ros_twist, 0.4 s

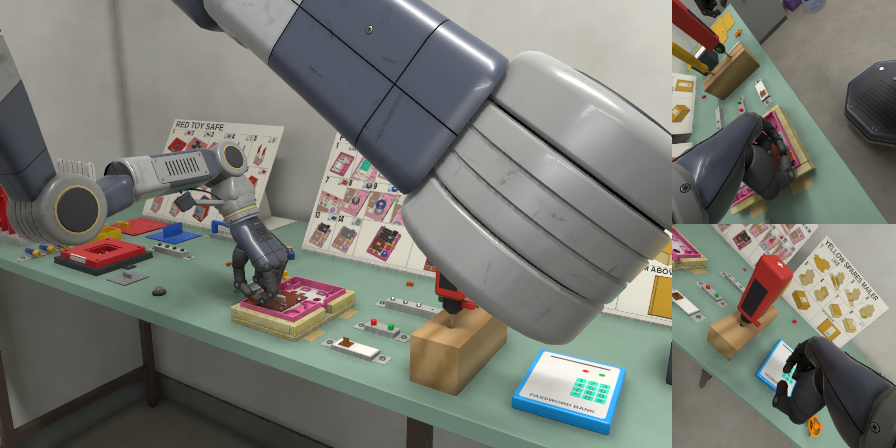R 435 -353 130, 0 0 -100, 99 17 0, 4, tips 18 33 106, 18 61 108, 6 44 74, -10 40 66, -21 39 59. L 477 115 38, 0 17 -99, 1 99 17, 0, tips 18 -34 106, 19 -55 108, 7 -45 63, -10 -43 56, -22 -42 51. Base. Camera -206 -532 428, 79 55 -27, 57 -82 -1

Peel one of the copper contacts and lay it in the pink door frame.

right_twist: {linear: {x: 0.000, y: 0.000, z: 0.000}, angular: {x: 0.00, y: 0.00, z: 0.00}}
right_gripper: {position: 0.004}
right_thumb: {thumb_x: 0.000, thumb_y: 0.000, thumb_z: 0.000}
right_index: {index_x: 0.000, index_y: 0.000, index_z: 0.000}
right_middle: {middle_x: 0.000, middle_y: 0.000, middle_z: 0.000}
right_ring: {ring_x: 0.000, ring_y: 0.000, ring_z: 0.000}
right_little: {little_x: 0.000, little_y: 0.000, little_z: 0.000}
left_twist: {linear: {x: 0.004, y: -0.001, z: -0.016}, angular: {x: 0.00, y: 0.01, z: -0.07}}
left_gripper: {position: 0.000}
left_thumb: {thumb_x: 0.000, thumb_y: 0.000, thumb_z: 0.000}
left_index: {index_x: 0.000, index_y: 0.000, index_z: 0.000}
left_middle: {middle_x: 0.000, middle_y: 0.000, middle_z: 0.000}
left_ring: {ring_x: 0.000, ring_y: 0.000, ring_z: 0.000}
left_little: {little_x: 0.000, little_y: 0.000, little_z: 0.000}
cmd_vel: {linear: {x: 0.000, y: 0.000}, angular: {z: 0.000}}
